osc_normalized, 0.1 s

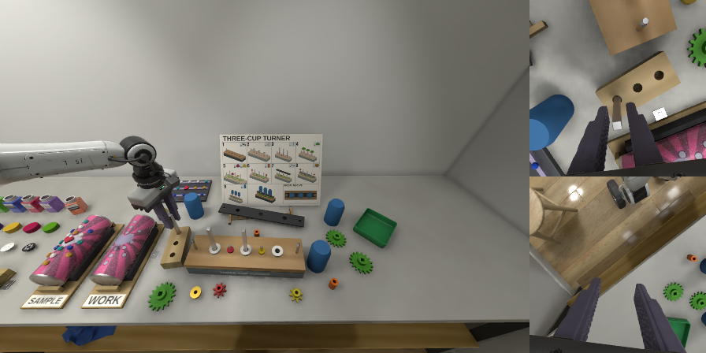R 267 -350 328, 0 0 -100, 61 79 0, 45. L 466 372 103, 0 0 -100, -99 11 0, 24. Base. Head 10 38. Camera 155 14 571, 78 13 -61, 17 -99 0

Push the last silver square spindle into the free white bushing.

[0.000, 0.000, 0.000, 0.000, 0.000, 0.000, 0.29, 0.001, 0.001, -0.042, 0.000, 0.000, 0.000, 0.62, 0.000, 0.000, 0.000, 0.000, 0.000]
